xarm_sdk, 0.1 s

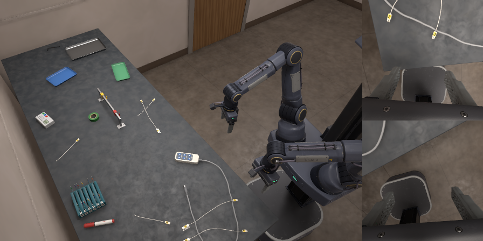R 415 -288 182, 0 0 -100, -19 -98 0, 90. L 468 67 197, 9 0 -100, 0 -100 0, 70. Base. Camera 996 417 1239, -27 -59 -76, -91 41 0
right.set_servo_cartesian([414.8, -288.4, 182.0, 179.8, 0.2, -11.0])
right.set_gripper_position(695)
left.set_servo_cartesian([468.1, 66.7, 197.3, 179.9, -5.0, 0.0])
left.set_gripper_position(541)
base.move(0.0, 0.0, 0.0)

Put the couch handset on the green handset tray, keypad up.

right.set_servo_cartesian([459.9, -279.1, 163.1, 179.7, -0.2, -16.5])
left.set_servo_cartesian([483.2, 61.9, 186.4, 180.1, -8.3, 0.0])
